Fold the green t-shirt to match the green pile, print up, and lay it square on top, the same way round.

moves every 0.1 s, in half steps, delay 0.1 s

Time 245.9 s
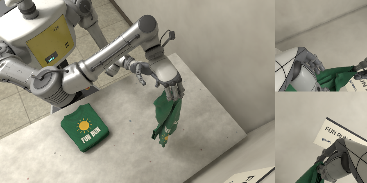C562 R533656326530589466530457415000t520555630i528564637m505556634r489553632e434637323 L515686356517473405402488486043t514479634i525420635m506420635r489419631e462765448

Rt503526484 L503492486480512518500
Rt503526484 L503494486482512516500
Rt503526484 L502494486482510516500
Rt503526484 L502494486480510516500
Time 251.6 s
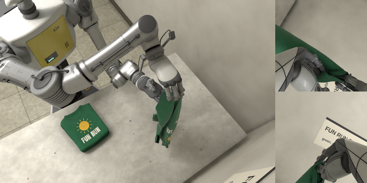C562 R533656326530589466530457415000t520555630i528564637m506557635r489553632e434637323 L523672333516434427423446533043t514479634i525420635m506420635r489419631e463757426

Rt503526484 L496492498513490513500
Rt503526484m500489494 L496490496513488513500
Rt503526484 L496490496513488511500e504478466
Rt503526484 L496490496515488514500e507476469
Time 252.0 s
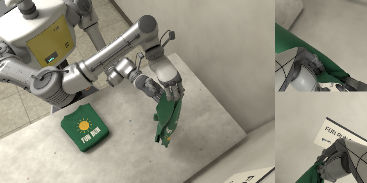C562 R533656326530589466530457415000t520555630i528564637m506557635r489553632e434637323 L523671332527442423426437522043t514479634i525420635m506420635r489419631e463754420

Rt503526484 L494490495515488514500e508474467
Rt503526484 L496490498513488513500e506472464
Rt503526484 L496492498513488513500e506472464
Rt503526484 L496490496513490513500
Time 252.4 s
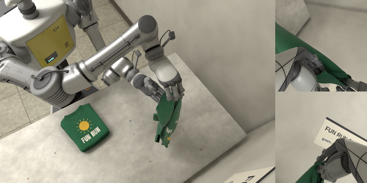C562 R533656326530589466530457415000t520555630i528564637m506557635r489553632e434637323 L523670331538453421431428510043t514479634i525420635m506420635r489419631e464749414

Rt503526484 L496490496515488514500
Rt503526484 L496490496513488511500
Rt503526484 L496490496511490511500e507470471
Rt503526484 L496492498509492509500e510474479
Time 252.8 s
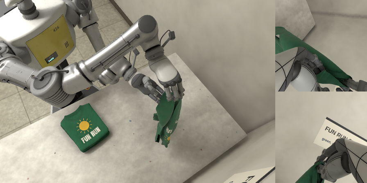C562 R533656326530589466530457415000t520555630i528564637m506557635r489553632e434637323 L523669330548464420437422497043t514479634i525420635m506420635r489419631e464743406

Rt503526484 L498494500507494507500
Rt503526484 L498496500506496505500
Rt503526484
Rt503526484
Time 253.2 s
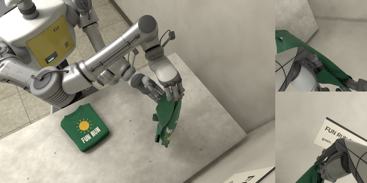C562 R533656326530589466530457415000t520555630i528564637m506557635r489553632e434637323 L524669330553470421441419491043t514479634i525420635m506420635r489419631e465739402

Rt503526484
Rt503526484
Rt503526484
Rt503526484
Rt503526484 L498498504
Rt503526484
Rt503526484
Rt503526484
Rt503526484
Rt503526484
Rt503526484
Rt503526484 L500498502t500498500i500501500m500502500r500502500
Rt503526484 L500498500t500496500m500501500r500505500
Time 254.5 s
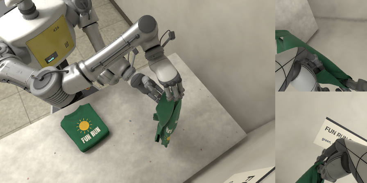C562 R533656326530589466530457415000t520555630i528564637m506557635r489553632e434637323 L524669330553470421441419491043t514479634i525420635m506420635r489419631e465739402

Rt503526484 L502498500t501487498i500506499m500503499r500506500
Rt503526484 L502500498t500498500i500502500m500502500r500502500
Rt503526484 L502500498t500498500i500504500m500504500r500503500
Rt503526484 L502500500t500500501m500504501r500503500
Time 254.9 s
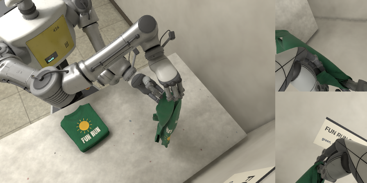C562 R533656326530589466530457415000t520555630i528564637m506557635r489553632e434637323 L524669329553471420442419491031t515471633i525424635m506422635r489424631e466738402

Rt503526484 L502498500i500503500m500504500r500505500
Rt503526484 L502500500t500497500i500503500m500505500r500505500
Rt503526484 L500500500t501496500i500503500m500505500r500505500
Rt503526484 L500502500i500503500m500505500r500504500
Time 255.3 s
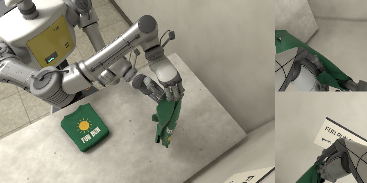C562 R533656326530589466530457415000t520555630i528564637m506557635r489553632e434637323 L525669329553470420441419491027t515471634i525427635m506427635r489429631e466738402

Rt503526484 L500500500t500497500i500503500m500505500r500505500
Rt503526484 L500500500t500497500i500503500m500505500
Rt503526484 L500500502t500497500i500505500m500505500r499505500
Rt503526484 L500500502t501497500m500505500
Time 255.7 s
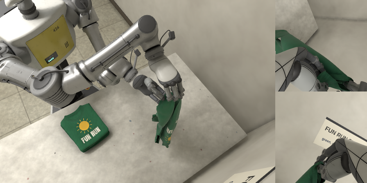C562 R533656326530589466530457415000t520555630i528564637m506557634r489553632e434637323 L526670328553470421441419491018t516467634i525431635m506434635r489434631e466738403

Rt503526484 L500500502t501497500i500504500m500505500r500505500
Rt503526484 L500500502t501497500i500504500m500505500r500505500
Rt503526484 L500502502t501497500m500505500r500505500
Rt503526484 Lt501496500i500504500m500505500r500505500
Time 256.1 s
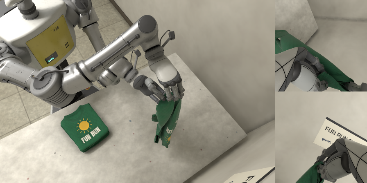C562 R533656326530589466530457415000t520555630i528564637m506557634r489553632e434637323 L526671329553471421442419491009t516463634i525436635m506440635r489440631e466739403

Rt503526484 Li500504500m500505499r500505500
Rt503526484 Lt501496500i500504500m500506499r500506500
Rt503526484 Lt501495500i500504500m500506499
Rt503526484 Lt501494500i500505500
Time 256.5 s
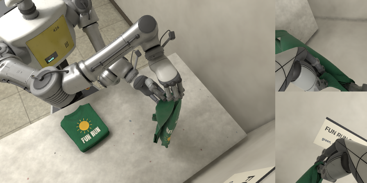C562 R533656326530589466530457415000t520555630i528564637m506557634r489553632e434637323 L526671329553471421442419491003t517461635i525440635m507444636r488446632e466739403

Rt503526484 Lt500498499i500506500m500504499
Rt503526484 Li500507499
Rt503526484 Lt501490497i499506498
Rt503526484 Lt503472491i497512495m499508496
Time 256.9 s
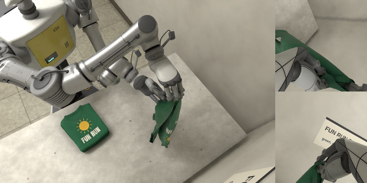C562 R533656326530589466530457415000t520555630i528564637m506557634r489553632e434637323 L526671329553470421441419491002t516463635i525444636m507446637r488448632e466739403

Rt503526484 Lt506458481i495518490m498512493
Rt503526484 Lt507454476i494523488m498515491
Rt503526484 Lt506455476
Rt503526484 Lt506456476
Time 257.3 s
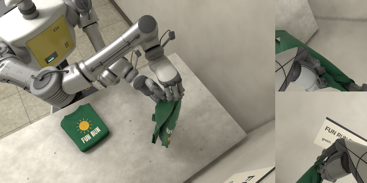C562 R533656326530589466530457415000t520555630i528564637m506557634r489553632e434637323 L526671329553470421441419491000t517459635i525443636m505446637r488449632e466739403

Rt503526484 Lt506456476i494525487
Rt503526484 Lt506456476m498516491
Rt503526484 Lt506456476
Rt503526484 Lt506456476
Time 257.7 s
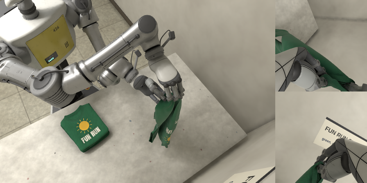C562 R533656326530589466530457415000t520555630i528564637m506557634r489553632e434637323 L526671329553471421442419491000t517459635i525443636m507445637r488449632e466739403

Rt503526484 Lt506456476
Rt503526484 Lt506457476
Rt503526484 Lt506457476
Rt503526484 Lt506457476
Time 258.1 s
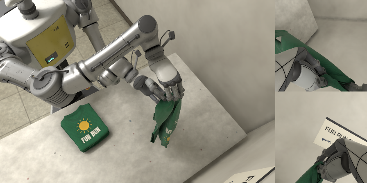C562 R533656326530589466530457415000t520555630i528564637m506557634r489553632e434637323 L526671329553470421441419491000t517459635i525443636m506445637r488449632e466739403

Rt503526484 Lt506457476
Rt503526484 Lt506457476
Rt503526484 Lt506457476
Rt503526484 Lt506457476
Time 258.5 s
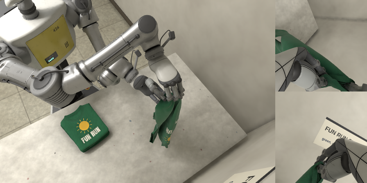C562 R533656326530589466530457415000t520555630i528564637m506556634r489553632e434637323 L526671329553470421441419491000t517459635i525443636m506445637r488449632e466739403

Rt503526484 Lt506457476
Rt503526484 Lt506457476
Rt503526484 Lt506457476
Rt503526484 Lt506457476
Rt503526484 Lt506457476
Rt503526484 Lt506457476
Rt503526484 Lt506457476
Rt503526484 Lt506457476
Rt503526484 Lt506457476
Rt503526484 Lt506457476
Rt503526484 Lt506457476
Rt503526484 Lt506457476
Rt503526484 Lt506457476
Rt503526484 Lt506457476
Rt503526484 Lt506457476
Rt503526484 Lt506457476
Rt503526484 Lt506457476
Rt503526484 Lt506457476
Rt503526484 Lt506457476
Rt503526484 Lt506457476
Rt503526484 Lt506457476
Rt503526484 Lt506457476
Rt503526484 Lt506457476
Rt503526484 Lt506457476
Rt503526484 Lt506457476
Rt503526484 Lt506457476
Rt503526484e502496504 Lt506457476
Rt502522487i492474489m500491496r500501500 Lt506457476
Rt500508496i494483493m500496498r500504500e499490506 Lt506457476
Rt498491503i495494497m500503500r500508500 Lt506457476
Rt497485505i495498499m501505501r500508500 Lt506457476
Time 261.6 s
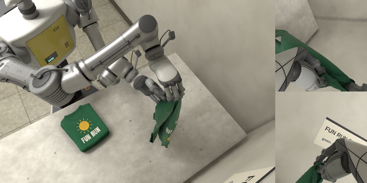C562 R533656326530589466530457415000t520555630i529564637m506556634r489555631e434635323 L526671329553470421441419491000t517459635i525443636m506445637r488449632e466739403

Rt497482505i497496498m501506501r500506500 Lt506457476
Rt497482505i498495498m501505501 Lt506457476
Rt498489501i499501499m500505500r500504500 Lt506457476
Rt500497500i500503500m500503500e501494506 Lt506457476
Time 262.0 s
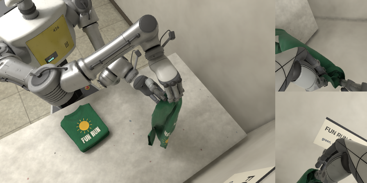C562 R533656326530589466530457415007t516538635i525561635m507562635r489562631e434635323 L526671329553471420442419491000t517459635i525443636m506445637r488448632e466739403

Rt500502499m500501500 Lt506457476
L498496504t506457476
R498498502502500500500t500499500i500503501m500502500r500503500 Lt506457476
R498498502t500498500 Lt506457476
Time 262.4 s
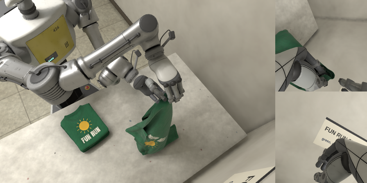C562 R533656326530589466530457415012t516536634i525564635m507565635r489565631e433633324 L526671329553471421442419491000t517459635i525443636m506445637r488448632e466739403

Rt499497500i500504500m500503500r500503500 Lt506457476
R496496504t500497500i500504500m500503500r500503500 Lt506457476
R496494504 Lt506457476
R496494504t499496500i500504500m500504500r500504500 Lt506457476
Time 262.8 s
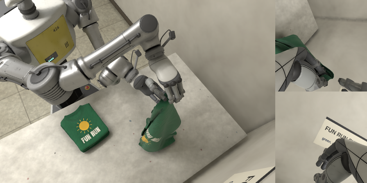C562 R533656326530589467530458414019t516533634i525568635m507568635r489569631e433633324 L527671329553471420442419491000t517459635i525443636m506445637r488448632e466739403

R496492504t500498500i500502500r500502500 Lt506457476
R494490503t499495500i500505500m500505500r500505500 Lt506457476
R489478505t500498500i500502500m500502500r500502500 Lt506457476
R483460508t499495500i500505500m500504500r500505500 Lt506457476
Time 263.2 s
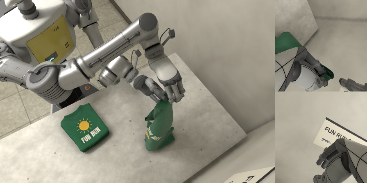C562 R532655327530589467530458414026t515530634i525572636m507572635r489573631e433633324 L526671329553471420442419491000t517459635i525443636m506445637r488448632e466739403

R477452510t500498500i500501500m500501500r500501500e487468509 Lt506457476
R473456509t499495500i500504500m500505500r500504500 Lt506457476
R473468507498496500500t499495500i500505500m500505500r500505500 L498496504504502496500t506457476
R472486501498488502500 L502496504511504489500t506457476e537498526
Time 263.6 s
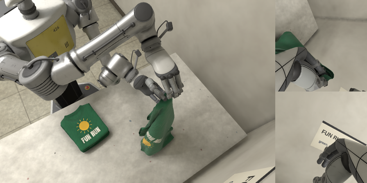C562 R529647328530589467530458414034t514525634i525576636m507576635r489576631e430627325 L526671329553470421441419491000t517459635i525443636m506445637r488448632e466739403

R470498495498480502500 L503494508516506482500t506457476e562496543
R467502486500478502500 L504494515518508480500t506457476e565494547
R464504482500478502500 L506492521520508480500t506457476e552496542
R460502478500478502500 L505488527520508480500t506457476e542496537
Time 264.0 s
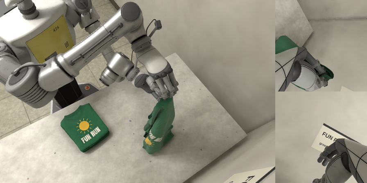C562 R523646327533589469540457419043t514521634i525580636m507580635r489581631e423626316 L527670330547473416433427486000t517459635i525443636m506445637r488448632e475739410

R456502475498476504500 L505486529518508480500t506457476e538496536
R457504473498476504500 L507486531518508482500t506457476
R457506471500478502500 L510484533520508482500t506457476
R457506469500478502500 L510484535520508480500t506457476
